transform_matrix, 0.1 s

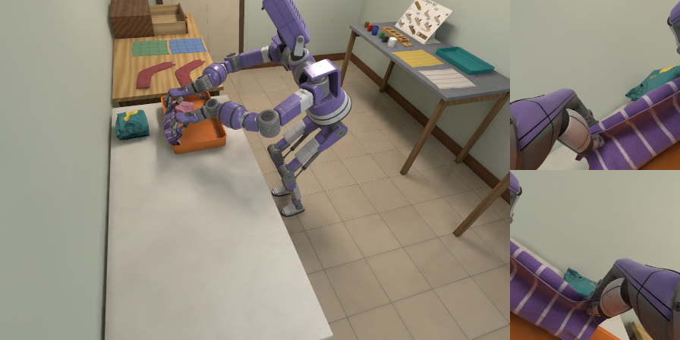R 745 -115 109, 53 0 -85, 85 0 53, 0, tips 15 40 126, 22 51 126, 5 50 126, -13 47 122. L 744 86 109, 53 0 -85, -85 -1 -53, 0, tips 16 -36 124, 22 -50 125, 6 -49 125, -13 -47 122. Base. Camera 784 1287 1034, -25 -66 -71, -95 31 5
right matrix: -0.001 0.848 0.531 0.745 1.000 0.000 0.002 -0.115 0.002 0.531 -0.848 0.109; gripper: 0.000; thumb: 0.015 0.040 0.126; index: 0.022 0.051 0.126; middle: 0.005 0.050 0.126; ring: -0.013 0.047 0.122
left matrix: 0.005 -0.848 0.530 0.744 -1.000 -0.006 0.001 0.086 0.003 -0.530 -0.848 0.109; gripper: 0.000; thumb: 0.016 -0.036 0.124; index: 0.022 -0.050 0.125; middle: 0.006 -0.049 0.125; ring: -0.013 -0.047 0.122
base: 0.000 0.000 0.000

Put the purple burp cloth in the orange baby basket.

right matrix: -0.002 0.848 0.530 0.745 1.000 0.000 0.003 -0.115 0.002 0.530 -0.848 0.102; thumb: 0.020 0.078 0.106; index: 0.018 0.028 0.115; middle: 0.005 0.040 0.120
left matrix: 0.006 -0.848 0.530 0.744 -1.000 -0.007 0.001 0.086 0.003 -0.530 -0.848 0.102; thumb: 0.019 -0.071 0.107; index: 0.018 -0.027 0.114; middle: 0.005 -0.039 0.119; ring: -0.013 -0.048 0.122
